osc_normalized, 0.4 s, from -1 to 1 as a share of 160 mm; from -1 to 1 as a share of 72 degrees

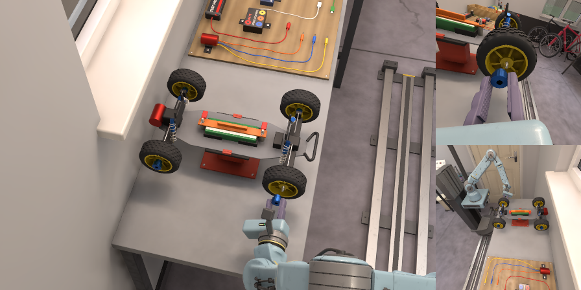R 483 -159 133, -1 -100 -5, -90 -1 44, 24. Base. Camera 473 459 1301, 14 -54 -83, -97 -23 -2

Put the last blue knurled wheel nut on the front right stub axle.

[-0.037, -0.017, 0.002, -0.032, 0.042, 0.005, 0.55, 0.000, 0.000, 0.000]
